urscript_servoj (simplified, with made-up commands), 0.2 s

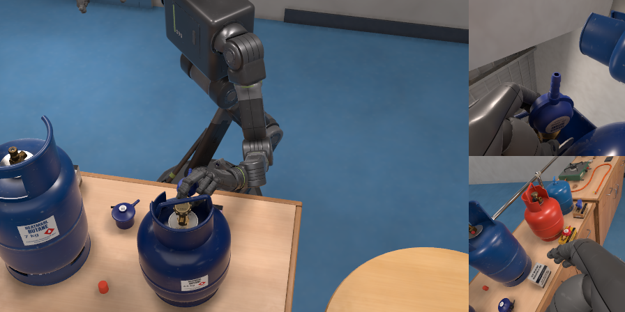R joints 115 31 -50 122 86 -104 141, 329 -25 504, 27 75 -60, 87 -46 -18, 96, tips 15 -12 123, 21 106 124, 4 106 125, -13 107 122, -28 104 102. L joints 7 25 51 108 89 -42 -69, 436 554 293, 95 21 -23, -28 25 -93, 23, tips 13 -29 123, 24 -66 126, 5 -67 124, -10 -43 56, -22 -42 51. Torso joints 386. Camera 948 1391 1621, -40 -51 -76, -80 59 3
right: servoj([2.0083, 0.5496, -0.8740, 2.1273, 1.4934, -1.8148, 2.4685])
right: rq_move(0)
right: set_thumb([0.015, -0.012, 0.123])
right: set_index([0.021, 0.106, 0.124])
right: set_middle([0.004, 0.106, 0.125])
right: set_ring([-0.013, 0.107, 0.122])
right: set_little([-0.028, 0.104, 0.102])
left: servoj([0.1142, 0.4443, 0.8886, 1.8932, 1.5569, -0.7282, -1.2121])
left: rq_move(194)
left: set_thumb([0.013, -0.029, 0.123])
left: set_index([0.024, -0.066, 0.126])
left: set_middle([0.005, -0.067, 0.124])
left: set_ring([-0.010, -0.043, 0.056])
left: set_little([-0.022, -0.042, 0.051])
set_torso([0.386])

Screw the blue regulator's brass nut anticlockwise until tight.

right: servoj([2.0076, 0.5506, -0.8738, 2.1273, 1.4932, -1.8143, 2.4676])
left: servoj([0.1056, 0.4690, 0.8810, 1.8954, 1.5412, -0.7399, -1.1945])
left: rq_move(229)
left: set_thumb([0.013, -0.028, 0.123])
left: set_index([0.024, -0.067, 0.126])
left: set_middle([0.005, -0.068, 0.124])
left: set_ring([-0.010, -0.043, 0.055])
left: set_little([-0.021, -0.041, 0.051])
